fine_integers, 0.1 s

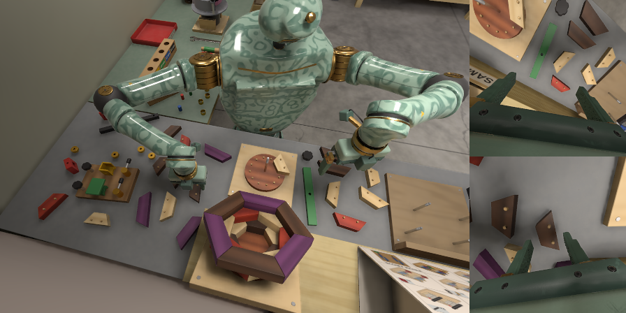R 445 -307 60, -1 0 -100, 11 99 0, 55. L 498 137 235, 0 0 -100, -4 100 0, 110. Base. Camera 759 -179 790, -50 3 -87, 7 100 -1
44543,-30699,5967,-1767,-31296,68,5547,49807,13682,23547,652,-31400,67,11000,0,0,0

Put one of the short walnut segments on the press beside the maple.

44492,-30802,4111,-1824,-31310,68,5547,49813,13693,23544,653,-31399,68,11000,1,0,2
